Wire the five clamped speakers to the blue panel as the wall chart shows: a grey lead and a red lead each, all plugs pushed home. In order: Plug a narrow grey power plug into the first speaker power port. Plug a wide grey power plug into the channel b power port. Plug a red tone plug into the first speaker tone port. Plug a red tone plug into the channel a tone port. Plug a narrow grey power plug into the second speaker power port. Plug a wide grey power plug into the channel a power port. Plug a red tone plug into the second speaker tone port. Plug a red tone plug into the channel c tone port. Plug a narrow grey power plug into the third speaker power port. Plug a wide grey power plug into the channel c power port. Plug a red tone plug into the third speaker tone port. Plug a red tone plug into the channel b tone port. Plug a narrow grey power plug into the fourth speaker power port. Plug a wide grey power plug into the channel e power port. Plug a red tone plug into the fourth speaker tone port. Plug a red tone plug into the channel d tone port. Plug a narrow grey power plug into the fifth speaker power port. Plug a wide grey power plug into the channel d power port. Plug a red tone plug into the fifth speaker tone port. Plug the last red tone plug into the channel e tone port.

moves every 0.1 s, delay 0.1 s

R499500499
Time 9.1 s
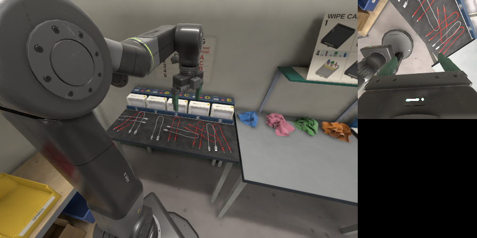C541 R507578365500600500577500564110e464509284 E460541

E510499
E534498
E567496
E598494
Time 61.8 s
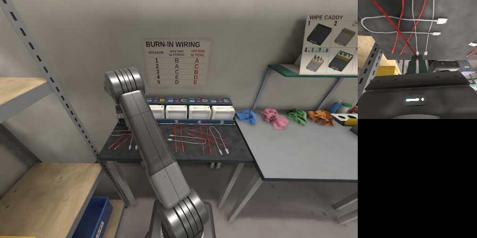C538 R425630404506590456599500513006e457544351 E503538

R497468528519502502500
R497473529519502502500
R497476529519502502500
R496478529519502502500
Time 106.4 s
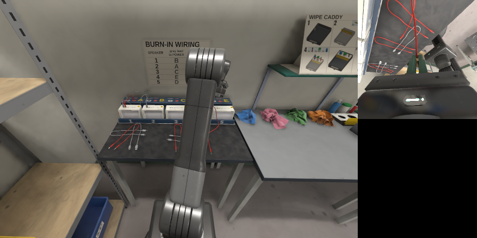C538 R539602404475588461568487428006e516528345 E503538

R510475492504480494500
R510475492504480494500
R510475492505480494500
R510475493505480495500
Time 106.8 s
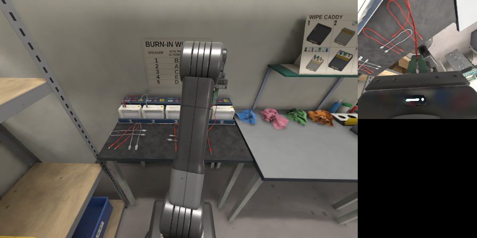C538 R544592401496592462585483451006e512523339 E503538

R510475493505481495500
R509475493506481495500
R509475494507480496500
R509475494507480496500
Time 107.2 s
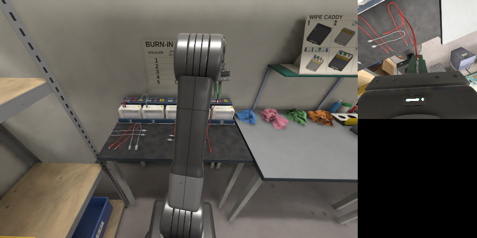C538 R548581398513595471595480477006e509518329 E503538

R509474494506480497500
R509474494506480497500
R509474494507481498500
R508473495508481498500
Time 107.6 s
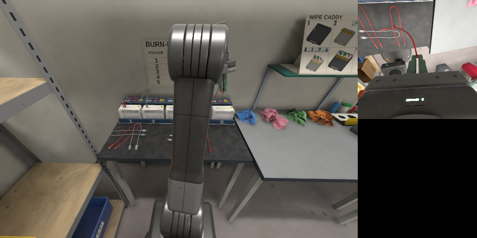C538 R552570396524596486597476505006e507514318 E503538

R507473496508481499500
R507472496508480499500
R507472496508480500500
R506471496507481500500
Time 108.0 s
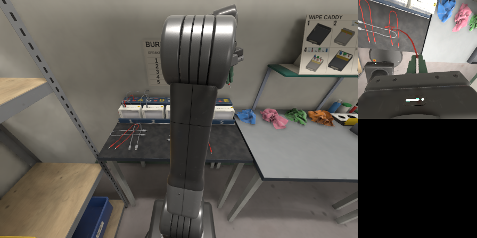C538 R556558395527596505591472530006e506511307 E503538

R505471498507481501500
R504472499507481501500
R503473499507483502500
R501476499506486502500
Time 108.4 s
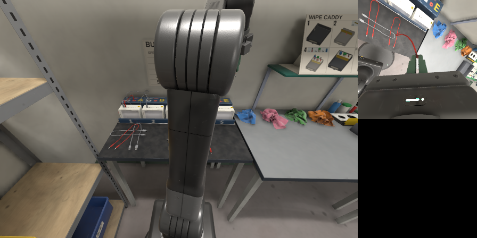C538 R558546394522595523579469552006e505510300 E503538

R501481500504488501500
R500489500502493501500
hold
hold
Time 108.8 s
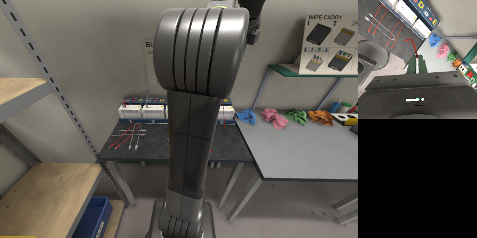C538 R559537394515593532570467563006e506510299 E503538

hold
hold
hold
R500500500
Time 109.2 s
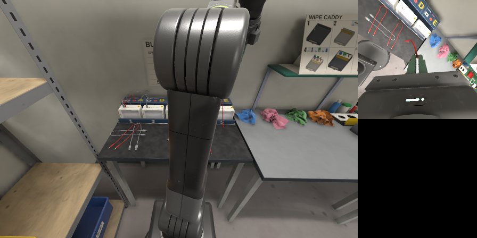C538 R559537394515593532570467563006e506510299 E503538

hold
hold
R499500499
hold
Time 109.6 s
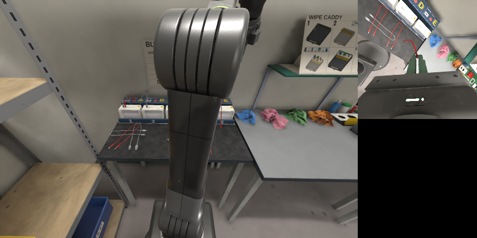C538 R559538394515593532570467563006e506510299 E503538

hold
hold
hold
hold
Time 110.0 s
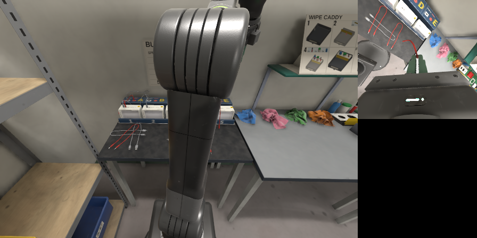C538 R559538394515593532570467563006e506510299 E503538

hold
hold
hold
hold
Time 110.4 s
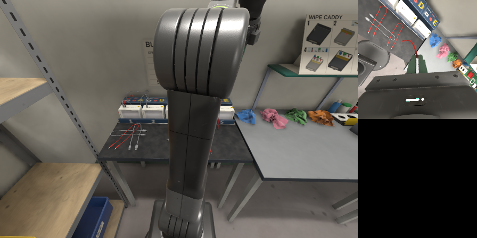C538 R559538394515593532570467563006e506510299 E503538

hold
hold
hold
hold
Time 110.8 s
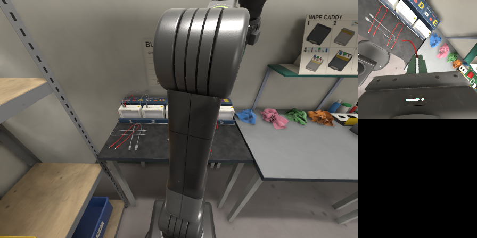C538 R559538394515593532570467563006e506510299 E503538

hold
hold
hold
hold
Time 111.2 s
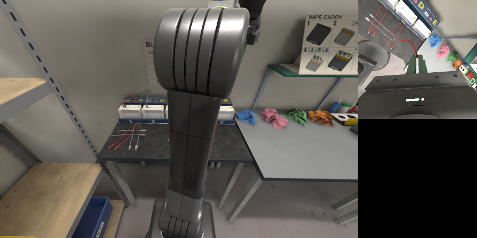C538 R559538394515593532570467563006e506510299 E503538

hold
hold
hold
hold
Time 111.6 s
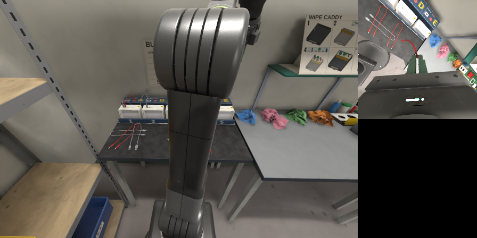C538 R559538394515593532570467563006e506510299 E503538

hold
hold
hold
hold
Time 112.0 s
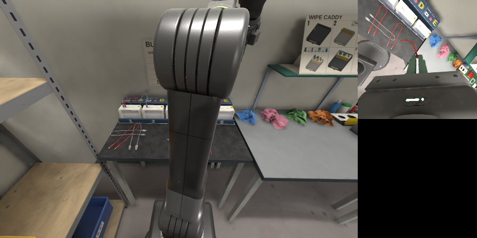C538 R559538394515593532570467563006e506510299 E503538

hold
hold
hold
hold
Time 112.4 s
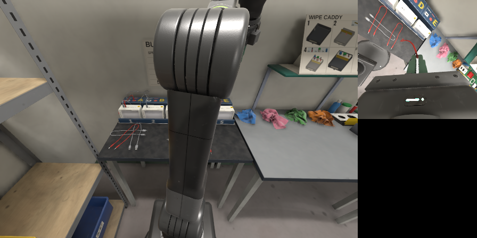C538 R559538394515593532570467563006e506510299 E503538

hold
hold
hold
hold
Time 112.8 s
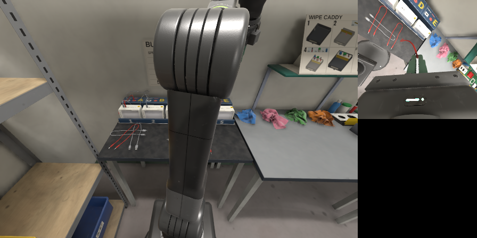C538 R559538394515593532570467563006e506510299 E503538

hold
hold
hold
hold
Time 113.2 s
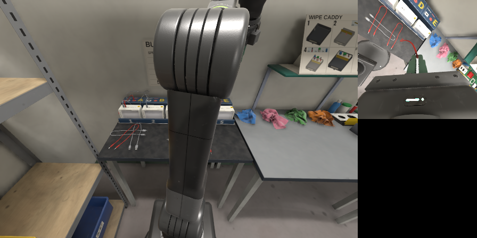C538 R559538394515593532570467563006e506510299 E503538

hold
hold
hold
R485499496501499501500
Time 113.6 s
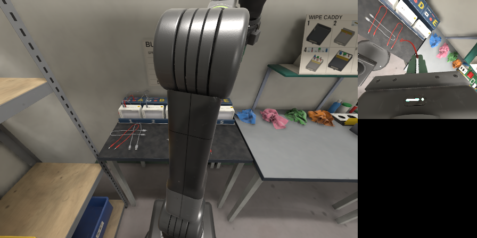C538 R559538394515593532570467563006e506510299 E503538

R469498493502498502500
R456497490502498502500
R450498489502497503500
R448499488502497504500
